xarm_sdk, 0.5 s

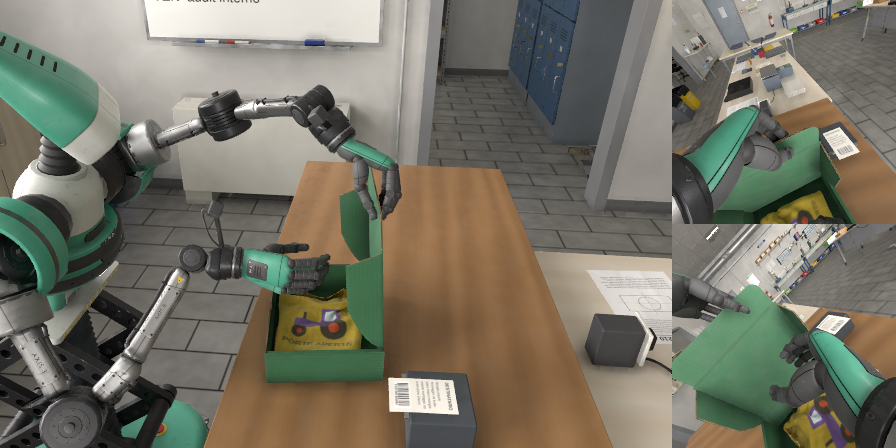R 574 -42 1026, 67 72 -18, 73 -68 0, 46, tips 14 17 124, 21 78 125, 4 77 125, -13 78 122, -27 80 109. L 695 -61 1134, 12 -38 -92, -99 -5 -10, 0, tips 16 -39 124, 21 -54 126, 4 -53 125, -12 -52 122, -28 -50 109. Base. Camera 697 -926 1597, -8 87 -49, 100 9 1
right.set_servo_cartesian([574.1, -42.5, 1025.7, 180.0, -79.7, 47.3])
right.set_gripper_position(403)
right.move_thumb(14.5, 16.9, 124.4)
right.move_index(20.6, 77.9, 125.1)
right.move_middle(4.3, 77.1, 125.2)
right.move_ring(-12.9, 77.7, 122.0)
right.move_little(-27.5, 79.9, 108.8)
left.set_servo_cartesian([694.6, -60.5, 1133.5, -173.6, -22.3, -89.5])
left.set_gripper_position(0)
left.move_thumb(15.8, -39.4, 124.1)
left.move_index(21.1, -53.7, 125.6)
left.move_middle(3.8, -52.9, 125.4)
left.move_ring(-12.5, -51.9, 121.7)
left.move_little(-27.7, -50.0, 108.8)
base.move(0.0, 0.0, 0.0)

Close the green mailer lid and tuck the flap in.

right.set_servo_cartesian([626.3, 7.7, 1024.8, 180.0, -79.7, 47.3])
right.set_gripper_position(408)
right.move_thumb(14.6, 16.8, 124.4)
right.move_index(20.5, 78.2, 125.2)
right.move_middle(4.3, 77.2, 125.3)
right.move_ring(-12.8, 77.8, 122.0)
right.move_little(-27.5, 80.0, 108.8)
left.set_servo_cartesian([694.5, -59.4, 1135.6, -173.6, -22.3, -89.4])
left.set_gripper_position(30)
left.move_thumb(15.7, -35.8, 123.4)
left.move_index(21.3, -56.9, 124.8)
left.move_middle(3.8, -56.2, 125.3)
left.move_ring(-12.5, -55.2, 121.6)
left.move_little(-27.8, -53.2, 108.8)
base.move(-0.1, 0.0, 0.0)
